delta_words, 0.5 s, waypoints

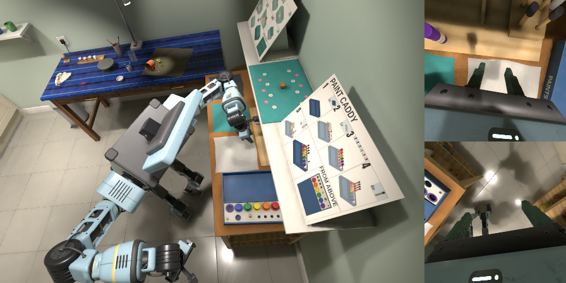R -213 893 35, 0 100 0, -49 0 -87, 110. L 104 1032 663, 41 91 1, -4 3 -100, 43. Base. Camera 1127, -10 84 53, 99 12 0

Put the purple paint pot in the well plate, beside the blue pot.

R right 0 tipaway 0 L right 51 down 7 away 163 ccw 6 B500500500
